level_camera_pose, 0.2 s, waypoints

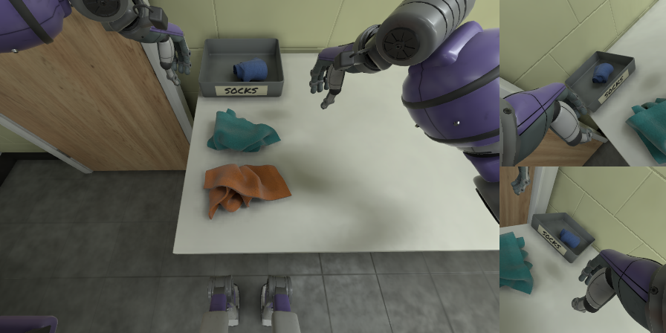R 164 317 355, 0 100 0, -23 0 97, 36, tips 15 21 125, 21 71 125, 4 72 125, -13 72 122. L -166 305 409, -1 100 -6, -24 -7 -97, 31, tips 16 -26 123, 21 -71 125, 4 -73 125, -13 -73 121. Base. Head 0 62. Camera 1251, 0 88 47, 100 0 0
R541579339500600500477500597036t500500500i500500500m500500500r500500500 L458576352499600494476493403031t500500500i500500500m500500500r500500500 B500500500 E500500

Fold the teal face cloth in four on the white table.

R531584337500600500485500599031t500503499i500498500m500499500r500498500 L466579349498599490482490402031t500502500
